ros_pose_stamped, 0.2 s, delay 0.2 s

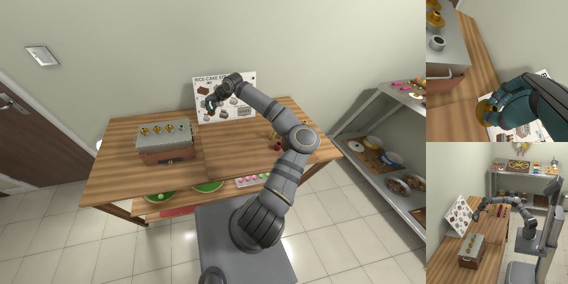R 584 34 234, 0 0 -100, 84 55 0, 10, tips 13 29 105, 20 50 105, 6 52 105. Base. Camera 14 143 710, 61 -13 -79, -20 -98 0
pose: {position: {x: 0.5842, y: 0.0335, z: 0.2343}, orientation: {x: 0.475, y: 0.880, z: -0.001, w: 0.002}}
gripper: {position: 0.0095}
thumb: {thumb_x: 0.0133, thumb_y: 0.0289, thumb_z: 0.1047}
index: {index_x: 0.0201, index_y: 0.0505, index_z: 0.1049}
middle: {middle_x: 0.0056, middle_y: 0.0515, middle_z: 0.1048}
base: {forward: 0.0000, left: 0.0000, turn_left: 0.000}

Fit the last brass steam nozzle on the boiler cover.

pose: {position: {x: 0.5601, y: 0.1495, z: 0.2462}, orientation: {x: 0.409, y: 0.913, z: 0.000, w: -0.001}}
gripper: {position: 0.0000}
thumb: {thumb_x: 0.0141, thumb_y: 0.0393, thumb_z: 0.1010}
index: {index_x: 0.0192, index_y: 0.0458, index_z: 0.1033}
middle: {middle_x: 0.0052, middle_y: 0.0464, middle_z: 0.1029}
base: {forward: 0.0000, left: -0.0001, turn_left: 0.000}
